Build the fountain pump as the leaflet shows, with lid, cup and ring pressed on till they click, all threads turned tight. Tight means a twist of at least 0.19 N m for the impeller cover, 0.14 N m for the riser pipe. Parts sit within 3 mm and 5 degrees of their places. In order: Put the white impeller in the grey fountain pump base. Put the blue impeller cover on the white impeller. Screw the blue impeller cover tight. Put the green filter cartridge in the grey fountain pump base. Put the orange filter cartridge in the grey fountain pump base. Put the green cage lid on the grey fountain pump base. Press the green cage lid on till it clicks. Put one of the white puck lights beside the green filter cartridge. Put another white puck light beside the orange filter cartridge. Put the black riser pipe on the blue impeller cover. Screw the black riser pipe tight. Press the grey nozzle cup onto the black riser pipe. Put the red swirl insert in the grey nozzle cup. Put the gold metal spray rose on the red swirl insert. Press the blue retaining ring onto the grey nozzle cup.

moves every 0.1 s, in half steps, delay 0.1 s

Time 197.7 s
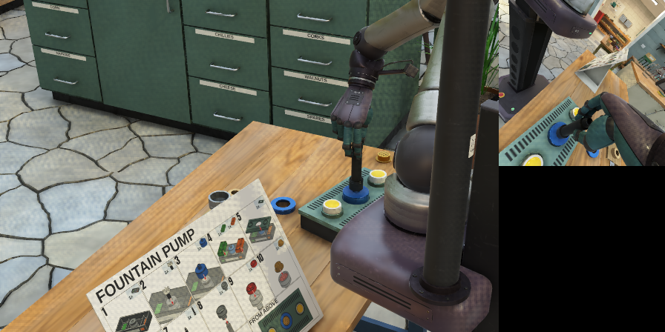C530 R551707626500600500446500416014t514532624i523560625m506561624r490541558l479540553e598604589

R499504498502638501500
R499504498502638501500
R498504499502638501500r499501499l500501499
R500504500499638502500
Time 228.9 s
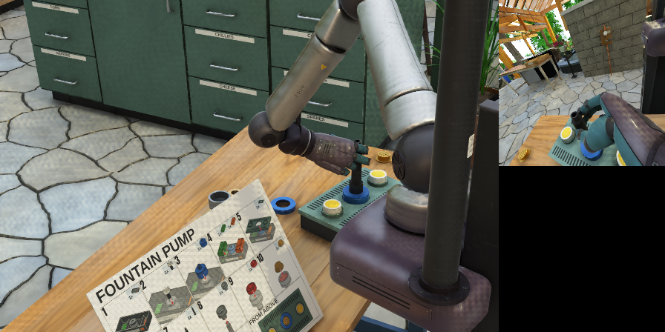C530 R550709625549559564579500439013t511535622i526563626m505564626r491533568l481534561e550609597

R498502501501554498500
R498502501500550500500
R502502501500536500500l500500501
R504502499501520498500
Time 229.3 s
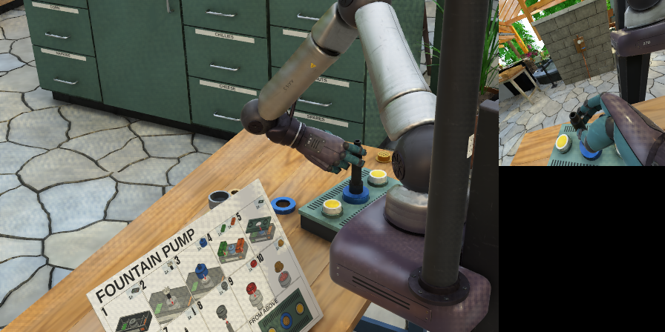C530 R549709625565559548559501419011t509537621i526563626m505563626r491533568l481534561e549614600

hold
Rm500473484
hold
Rt513543471
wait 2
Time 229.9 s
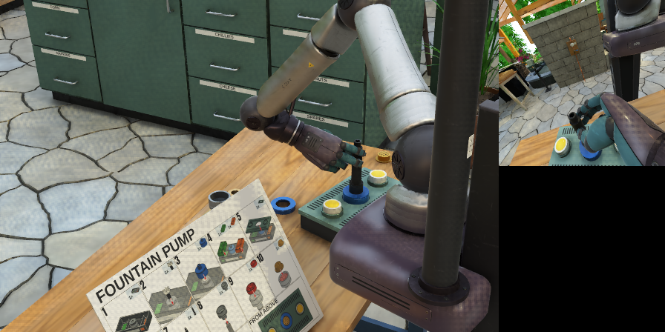C530 R549709625568558544554501416011t509537621i525563626m505562626r491533567l480533562e549615601

Rt507524489i497485494m500485493
Rt501500500i500499500m500499500l500501500
Rt500498500i500502500m500502500l500501500
R506502500t500497500i499504500m500505500l501500500
Rt501490500i500510499m500511499r500502500l500501500
Rt504487502i499509499m501510499r500504500
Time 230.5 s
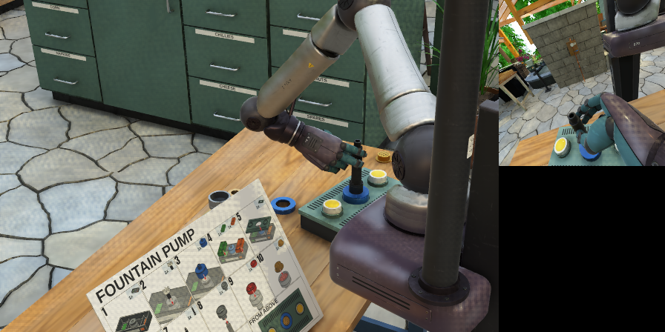C530 R549709625568558544554500416018t509533621i525566626m504565626r490533567l480534562e549615601

R504500499500500500500t506486503i499505500m501505500r500503501l499503498
Rt505494502i498501500m501501500r500504498l500503498
R503500497500486500500t502499501i499499500m501499500r500503499l500502500
R505500495500458500500r500503499l500502500
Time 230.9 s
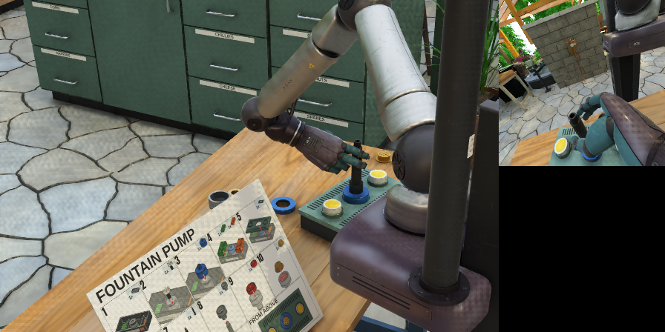C530 R550709625568558544554500416039t515519624i524573626m506573625r491538566l479537560e549616601

R508498492500434500500
R511498491500420500500t500501500e502454471
R511498491500416500500e506454471
R512498493500416500500e510456472
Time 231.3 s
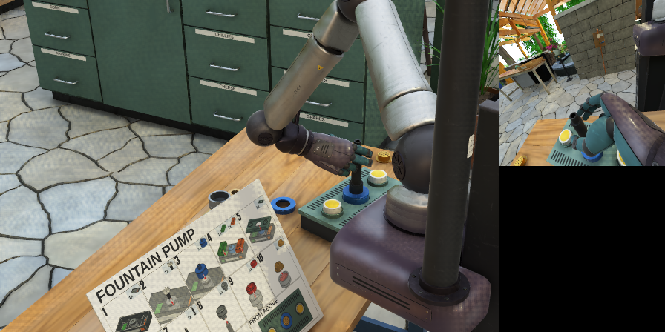C530 R550709625548558566581500441037t515521624i524573626m506572625r491540566l479539560e549610598

R512498493500416500500e512458472
R514498496500416500500
R510500494500430500500
hold
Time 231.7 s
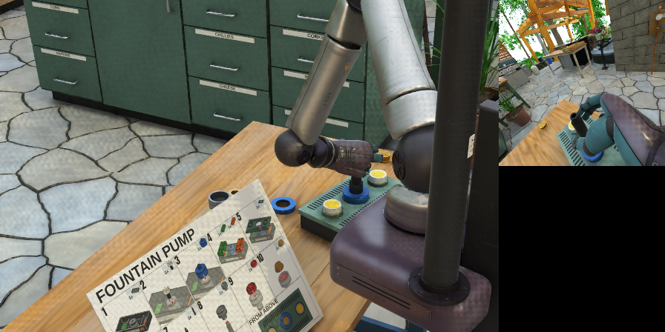C530 R551709625511558581599500486037t515521624i524573626m506572625r491540566l479539560e551603593

R503500497500482500500
hold
R502498499500498500500
hold
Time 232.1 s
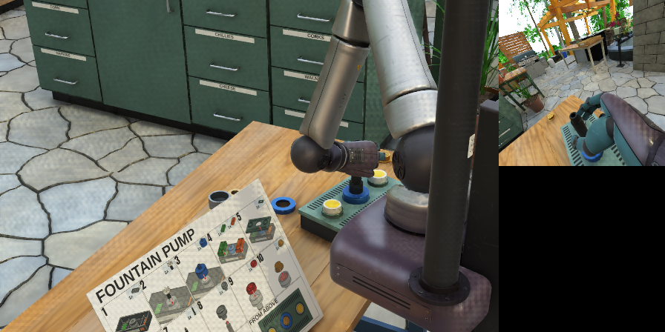C530 R551709625501558582600500500037t515521624i524573626m506572625r491540566l479539560e552601591

hold
hold
Rt500505500i500494500m500495500
hold
R502500501i500494500m500495500
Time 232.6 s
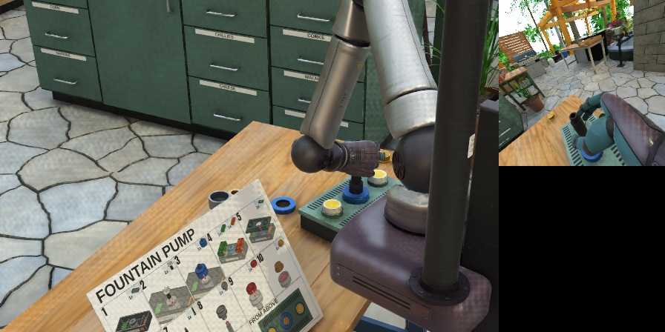C530 R551709625500558582600500500032t515523624i524570626m506570625r491540566l479539560e552601591

Rt500504500i500494500m500495500
Rt500504500i500494500m500495500
Rt500504500i500494500m500495500
Rt500504500i500494500m500495500
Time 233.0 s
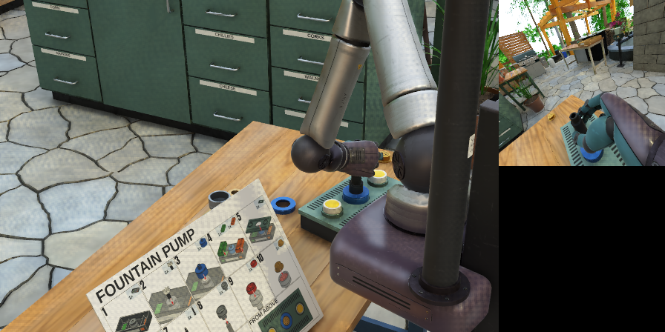C530 R551709625500558582600500500021t515528624i524563626m506564625r491540566l479539560e552601591

Rt501509498i499494498m500496498l500501499
Rt503530488i497484493m499486493r499501498l500500498
Rt507547473i495475488m499478487r500500497l501500497
Rt508550468i495473486m499475486l501500497
Rt508550468i494472486m500474486r500500497
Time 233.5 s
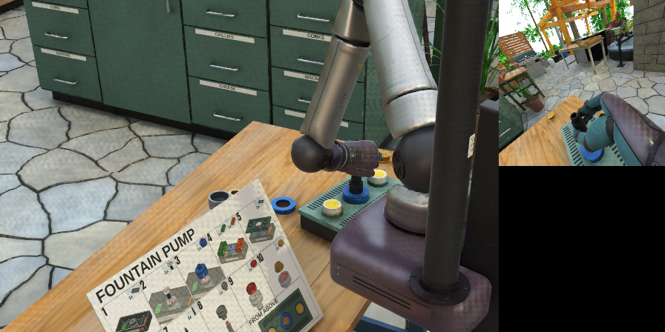C530 R551709625500558582600500500014t515532624i525559625m503562624r490540564l479539558e552601591

Rr500500497l501500497
Rt507549468
Rr500500497l500500498
Rr500500497l500500498
hold
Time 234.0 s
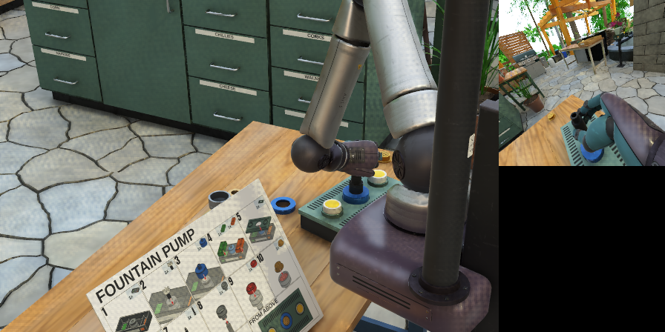C530 R551709625500558581600500500014t516532624i525559625m506562624r491540560l480539554e552601591

Rr499501498l500501498
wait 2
Rr500496505l502497506
hold
Rr500496505
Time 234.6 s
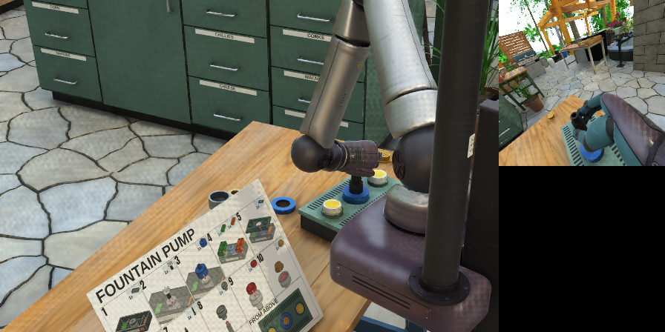C530 R551709625500558581600500500014t516532624i525559625m506562624r490539559l479539553e552601591

Rr500496505l503498505
Rl503497505
hold
hold
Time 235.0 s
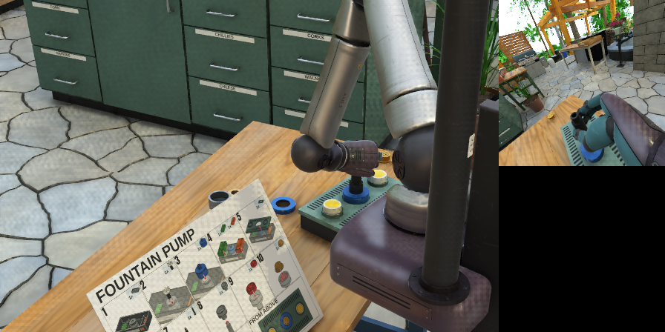C530 R551709625500558581600500500014t516532624i525559625m506562624r491534567l481535561e552601591

hold
hold
R497498495500520500500
R495498495500542500500
R493498496500556500500
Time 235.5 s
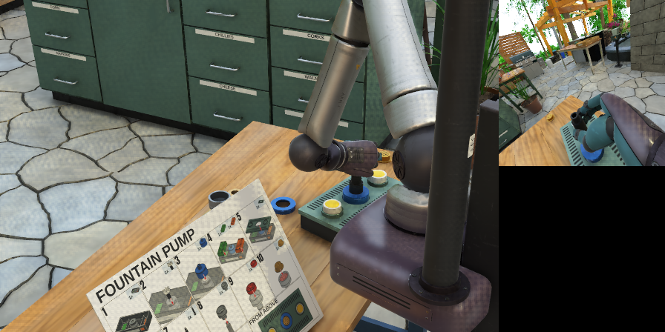C530 R551709625505558581600500494014t515532624i525559625m506562625r491533568l481533562e552601591

R493498496500562500500
R493500496500562500500e492534523
R493500496500560500500
R497500495500544500500
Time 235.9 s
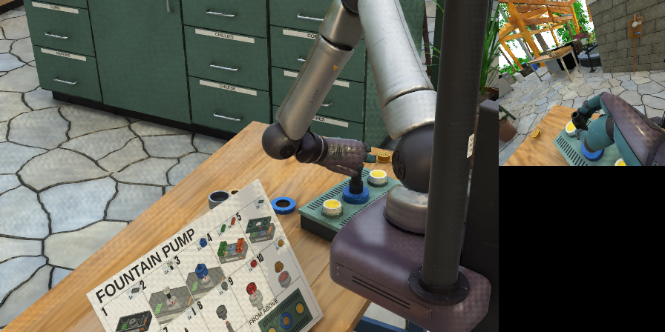C530 R550709626532558575592500461013t511535622i526561626m507565627r491533568l481533562e550605594

hold
Rl500500501
hold
hold
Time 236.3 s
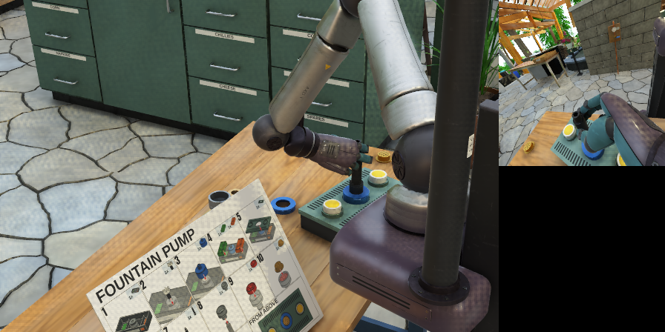C530 R550709626541559570586501449013t509536622i526561626m507566628r491533568l480533562e550607596

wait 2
Rt507525489i496485494m499483493l501500500
Rt500499500i500499500m500499500l500500499
Rt500498500i500502500m500502500l500501500
Rt500497500i500504500m499504500l500500501
Rt501492500i499510499m499509498r500502500l500501500
R501500498501502498500t503477501i500522498m499518498r500503502l500503499
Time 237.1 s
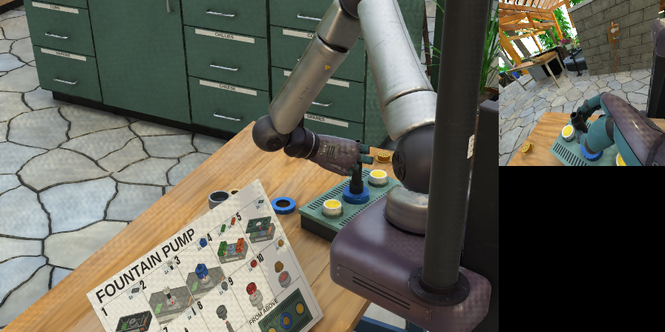C530 R550709625542558570586500448020t510531622i526564626m507568628r490533567l480534562e550607596

Rt505473501i498523499m500517498r500505499l500502499
Rt504482502i498514500r500504499l500503498
R502498499t502494501m500504499r500502500l500503499
Rr500502500l500503499
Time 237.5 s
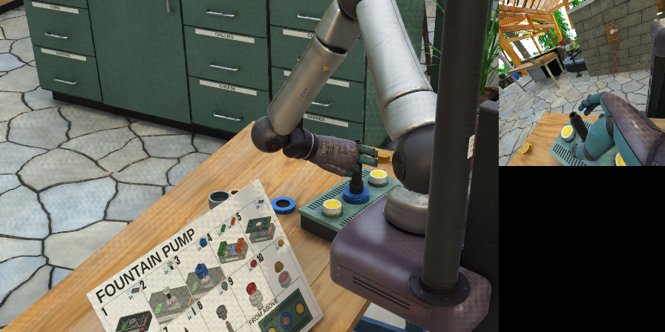C530 R550709625543558569585500448065t514507624i525587625m506586626r491538567l479536561e549608596

hold
hold
R501492498
R501480498m500499500
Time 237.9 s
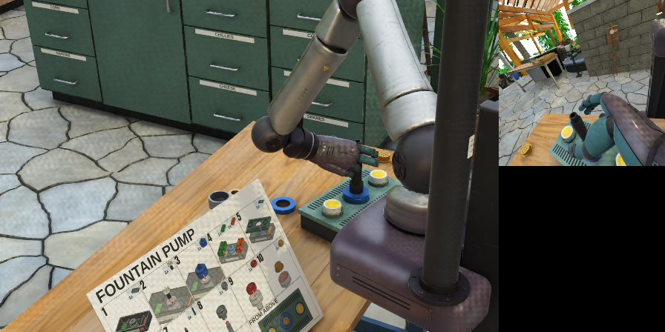C530 R550709625543558569585500447065t514507625i524587626m506587625r491540567l479539560e549608596

R501464498
R502450499
R502442499
R502440499
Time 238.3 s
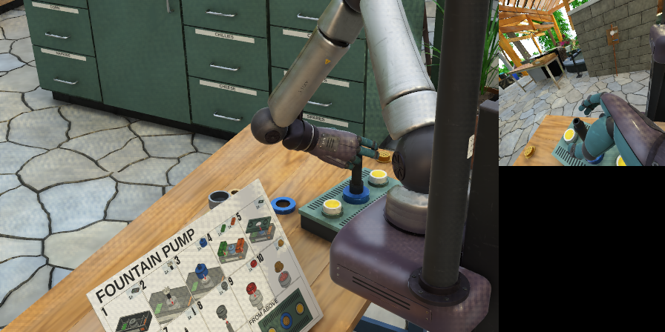C530 R550703625543558569585500448065t514507625i524587626m506586625r491540567l479539560e550604594

R494440498498496501500
R485440500493486504500
R466446501488470507500
R443456505481456509500e521456460
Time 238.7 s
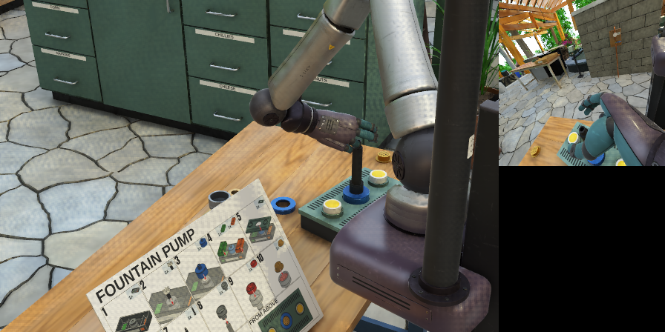C530 R549693625539560570587500451065t514507625i524587626m506586625r491540567l479539560e554596587

R422472505475444509500e517466467
R410486508473438509500e513476477
R408496510471436506500e509484482
R408504510470436504500e507492491
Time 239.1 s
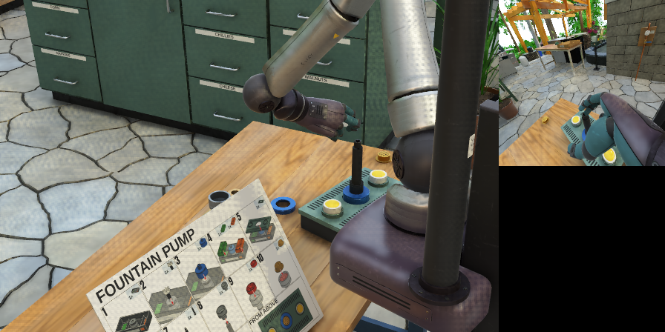C530 R534689626513572568598500481065t514507625i524587626m506586625r491540567l479539560e557590581

R406508509469436500500e506500500
R406514511469436498500
R406518511470436496500
R407522513471436494500
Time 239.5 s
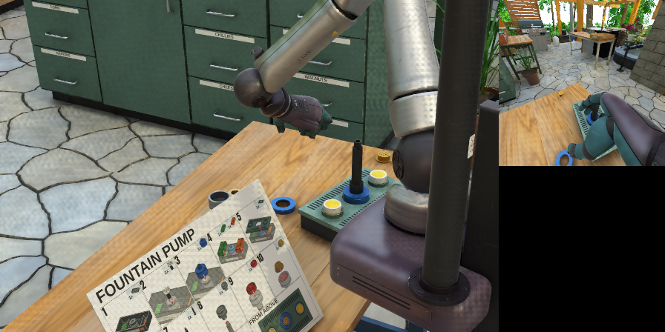C530 R517691627490583554598499519065t514507625i524587626m506586625r491540567l479539560e558589581

R407526512472436490500
R409532512473436486500
R407536512473436484500
R409542512476436483500
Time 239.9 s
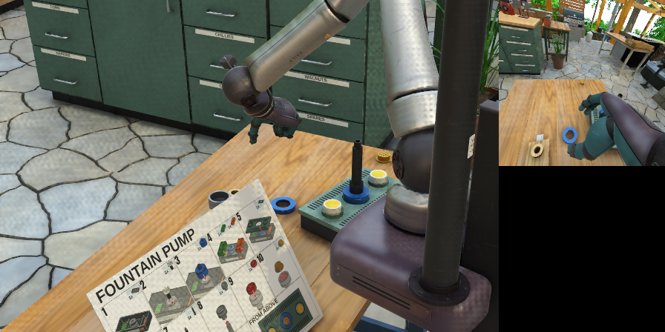C530 R501697628479592533584499554065t514507625i524587626m506586625r491540567l479539560e556593585

R412546511478436481500
R416552510479436478500
R421560509482438476500
R425568508484438475500
